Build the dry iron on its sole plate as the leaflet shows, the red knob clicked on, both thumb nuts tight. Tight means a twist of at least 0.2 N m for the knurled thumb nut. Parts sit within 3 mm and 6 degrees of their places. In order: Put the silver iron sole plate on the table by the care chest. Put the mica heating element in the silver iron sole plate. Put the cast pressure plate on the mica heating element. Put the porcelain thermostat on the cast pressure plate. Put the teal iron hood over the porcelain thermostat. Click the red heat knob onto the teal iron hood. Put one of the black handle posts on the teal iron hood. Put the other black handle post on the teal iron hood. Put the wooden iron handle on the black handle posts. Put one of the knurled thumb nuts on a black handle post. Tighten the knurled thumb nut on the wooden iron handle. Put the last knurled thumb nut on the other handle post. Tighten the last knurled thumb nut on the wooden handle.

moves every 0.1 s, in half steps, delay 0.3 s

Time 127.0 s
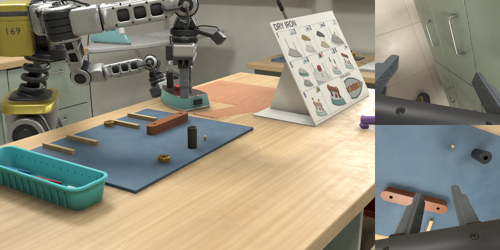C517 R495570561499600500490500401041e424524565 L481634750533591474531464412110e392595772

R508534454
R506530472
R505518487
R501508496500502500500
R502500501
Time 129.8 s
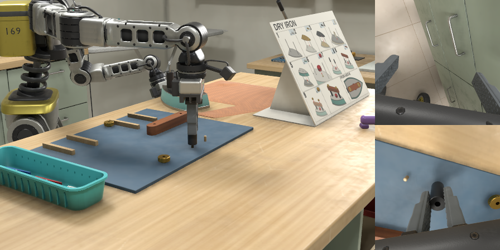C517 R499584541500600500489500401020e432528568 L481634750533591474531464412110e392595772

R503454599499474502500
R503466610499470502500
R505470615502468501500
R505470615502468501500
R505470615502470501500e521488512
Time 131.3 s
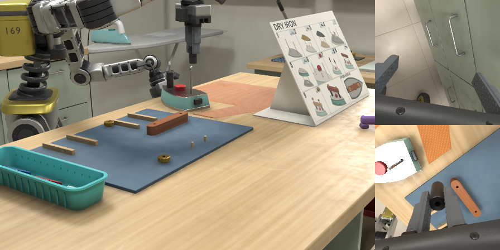C517 R501551616500600500552500415020e444517577 L481634750533591474531464412110e392594772

R502518537
R502518513
R501514504
R500508500500498500500
hold
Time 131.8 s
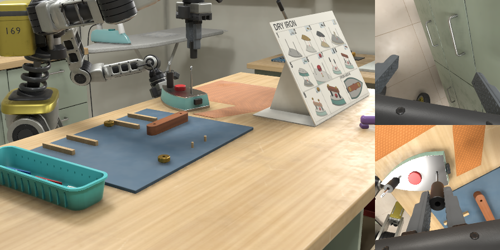C517 R502552637500600500560500420020e454516587 L481634750533591474531464412110e392594772

hold
R500498500
hold
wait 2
R496502499
R493506495
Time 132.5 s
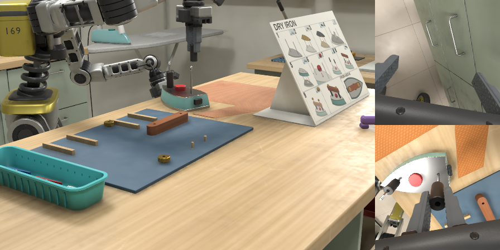C517 R502554638500600500561500420020e454516587 L481634750533591474531464412110e392594772

R491506495
R493506495
R495508496
R495510496
R497510497
R498510499
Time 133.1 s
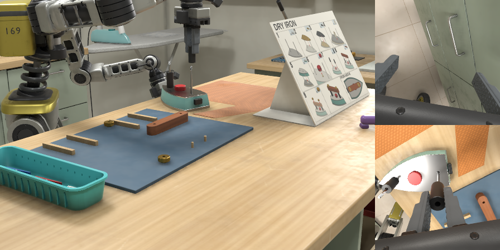C517 R501555637500600500561500420020e453517586 L481634750533591474531464412110e392594772

R500512500
R500510500
R500506500
hold
hold
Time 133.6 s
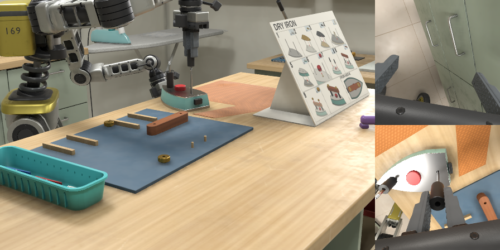C517 R500558636500600500561500420020e452518585 L481634750533591474531464412110e392594772

hold
R501516498
R501536498
R500556500
R500566500
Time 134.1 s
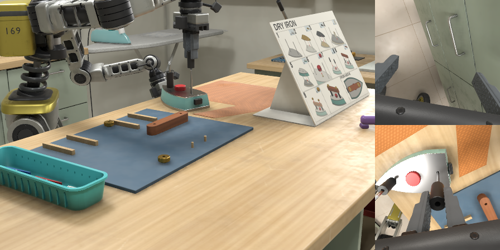C517 R500559636500600500561500420020e452519585 L481634750533591474531464412110e392594772

R500566500
R500558500
R500540500e498510499
R500524500501500498516e498502499
R500510500
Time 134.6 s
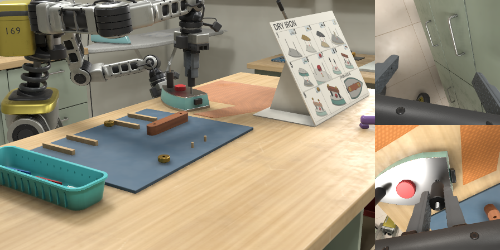C517 R500574636500600500561500420020e451524583 L481634750533591474531464412110e392594772

hold
hold
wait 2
R500498500
R500484500
R500464500
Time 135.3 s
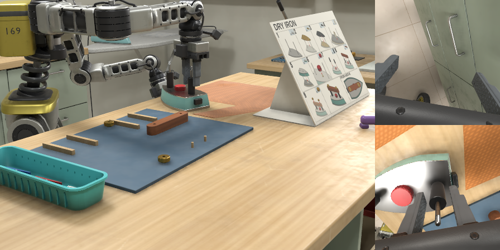C517 R500578636501600500561500420036e451526583 L481634750533591474531464412110e392594772

R502432501
R499408497
R493412483499498502500
R486432461499496502510
R477468428500492500500
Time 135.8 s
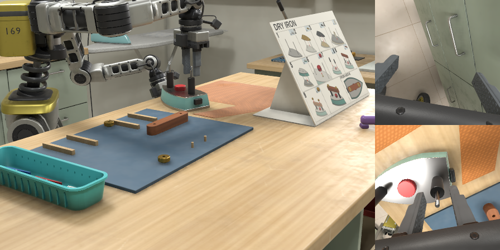C517 R500568636501600500560500420036e451523583 L481634750533591474531464412110e392594772

R469502404500488500500e436506443
R467530397500486500500e425510441
R468544401500484500500
R470556406497482501500
R469564408497482501500
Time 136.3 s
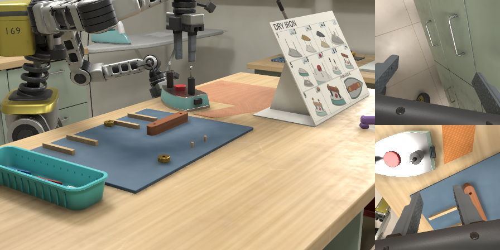C517 R495558619500600500566500425046e443520576 L481634750533591474531464412110e392594772

R471566409500482500500
R471564411500482500500
R475560423500486500500
R479554439500490500500
R488544457
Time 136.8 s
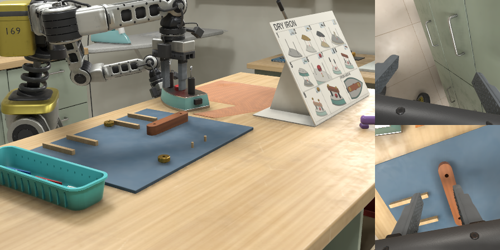C517 R487574595500600500577500436046e424525564 L481634750533591474531464412110e392594772

R491532471
R497518486
hold
R500500500
hold
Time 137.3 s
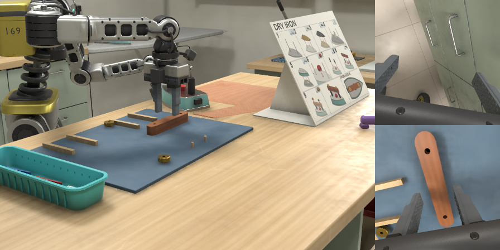C517 R483586582500600500581500441046e414527561 L481634750533591474531464412110e392594772

R500500500
R502508505
R505518508500498500500
R504524508
R503524503
R502522501
R500520500
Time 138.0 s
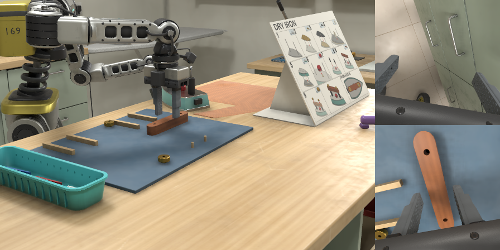C517 R483588582500600500581500442046e414527561 L481634750533591474531464412110e392594772

hold
hold
R500500500
R500500500500500500465
hold
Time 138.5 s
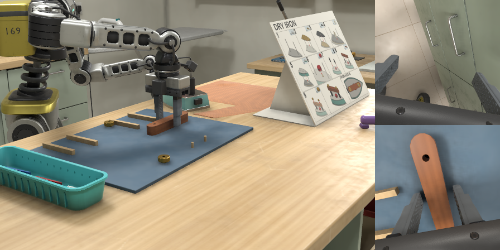C517 R483593583500600500581500442046e415527562 L481634750533591474531464412110e392594772

hold
hold
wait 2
R500486500
R499466502500498500500
R501438509500490500500
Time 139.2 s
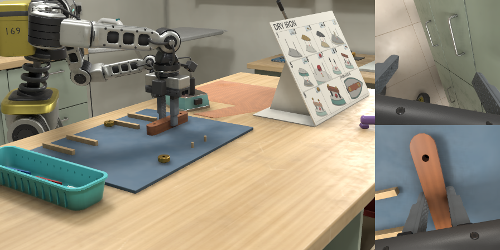C517 R484593583500600500581500442027e415527562 L481634750533591474531464412110e392594772

R502418518500480500500
R506414532500462500500
R505420544499448502500
R506428553497442501500
R509436558500442500500
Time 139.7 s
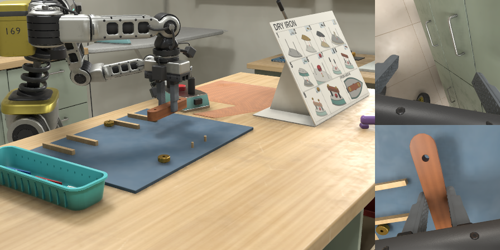C517 R484581585500600500585500448027e415526562 L481634750533591474531464412110e392594772

R510442567500442500500e543484517
R510448578500442500500e551478523
R512458591500444500500
R513468598500450500500
R514480603500458500500
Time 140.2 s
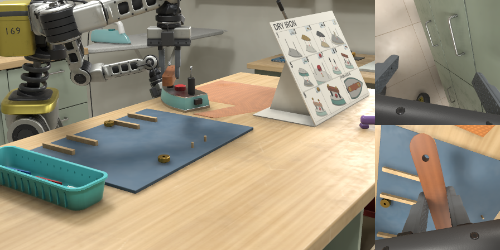C517 R485563599500600500600500497027e424524565 L481634750533591474531464412110e392594772

R515492607502466501500
R515498607502470501500
R513500605500472500500
R513500594500474500500e556488556
R510504578502480501500e543490547
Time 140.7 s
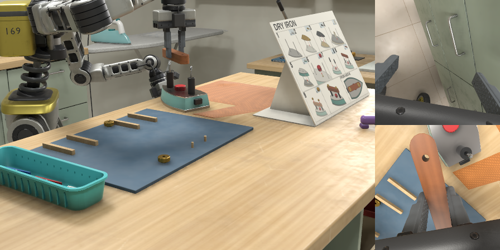C517 R489555625500600499592500539027e441520575 L481634750533591474531464412110e392595772

R506516549503488499500e525498530
R503528522501494498500
R501524504
R500514500
hold
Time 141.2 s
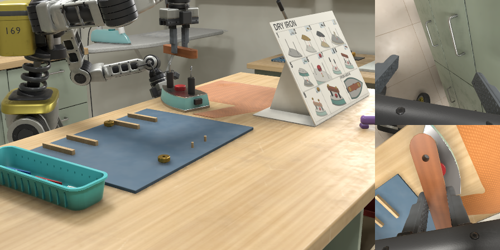C517 R491557647500600499582500557027e454518588 L481634750533591474531464412110e392594772

hold
hold
R500502500
R498506499
R498508499
R500510500
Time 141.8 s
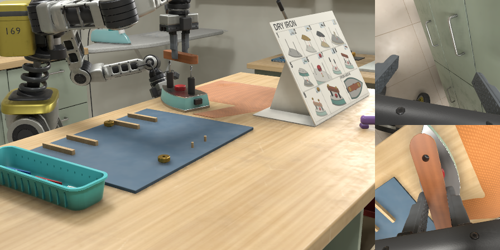C517 R492560648501600500582500557027e455519588 L481634750533591474531464412110e392594772

R500510500
R500510500
R500506500
R500504500
hold
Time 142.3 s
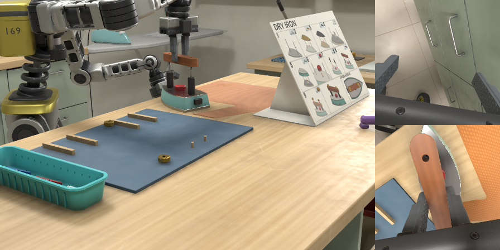C517 R491562648500600500582500557027e455520587 L481634750533591474531464412110e392594772

hold
hold
R500510500
R498522499
R498528499
R500528500
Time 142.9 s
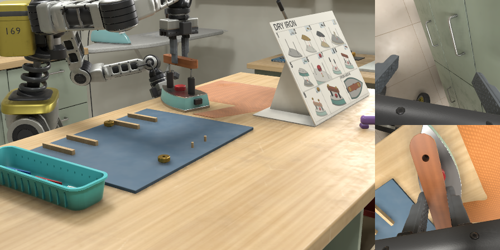C517 R491564648501600500582500557027e454521587 L481634750533591474531464412110e392594772

R500524500
R500516500500500500515
R500508500
hold
hold
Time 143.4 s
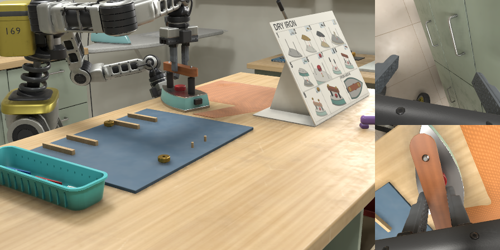C517 R491570648500600500582500557027e454524587 L481634750533591474531464412110e392594772

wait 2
R500496500
R500482500
R501464498
R501440492
R499426480500500500503
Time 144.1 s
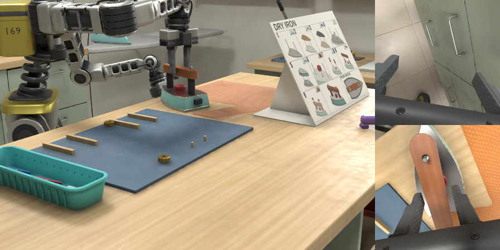C517 R491571648500600500582500557042e454524587 L481634750533591474531464412110e392594772

R495444449e473474473
R493472419
R492496397499502502500
R491506388
R493512385500504500500
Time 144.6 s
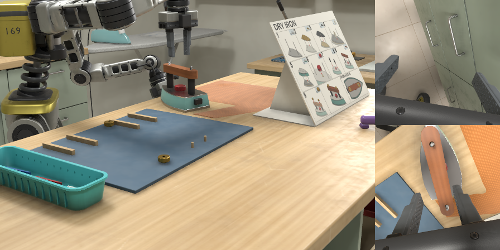C517 R491557643501600500582500557045e452519584 L481634750533591474531464412110e392594772

R493516385498504499500
R492522387498504499500
R491526388
R491528388498504499500
R491530388
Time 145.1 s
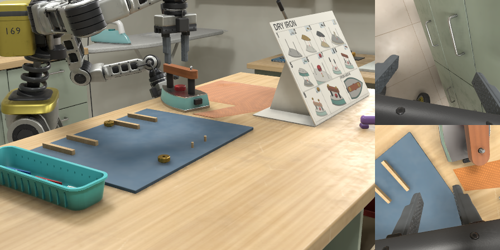C517 R489558614500600500583500555045e435522570 L481634750533591474531464412110e392594772

R492530391498504499500
R491530390
R491530388498504499500
R491530388
R493530389498504499500
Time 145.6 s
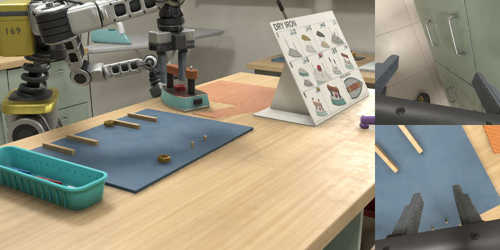C517 R487566584501600499585500553045e419525563 L481634750533591474531464412110e392594772

R493528389
R491528390498504499500
R491530390
R493530389498504499500
R494532394
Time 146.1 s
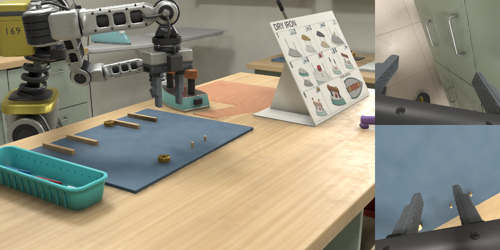C517 R485574554501600498586500550045e413526561 L481634750533591474531464412110e392594772

R495534409498502499500
R496538428498502499500e544502514 Le500500500
R501536451
R503528469
R501518485
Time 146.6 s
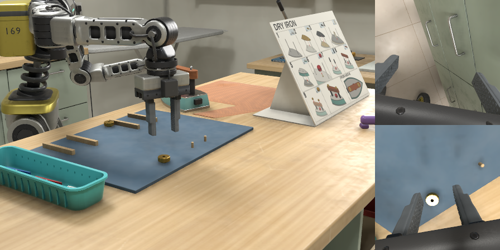C517 R482582526501600498588501548045e419527563 L481634750533591474531464412110e392594772

hold
R502500501
hold
hold
R501508503
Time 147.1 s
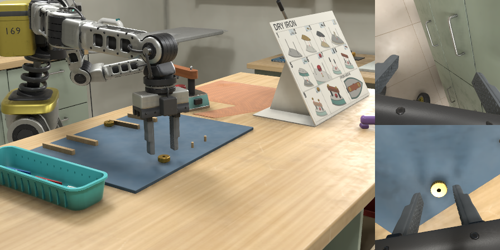C517 R482588518501600497588501547045e426528565 L481634750533591474531464412110e392594772

R501514503
R501518503
R502518501
R502518501
R500514500
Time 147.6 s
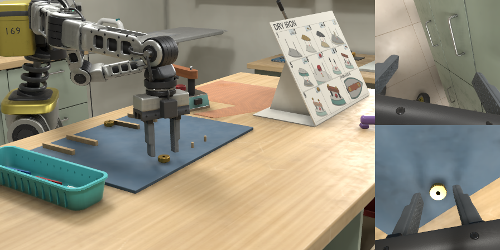C517 R482590519501600497588501547045e425528565 L481634750533591474531464412110e392594772

R500508500
hold
hold
R500500500500500500464
hold
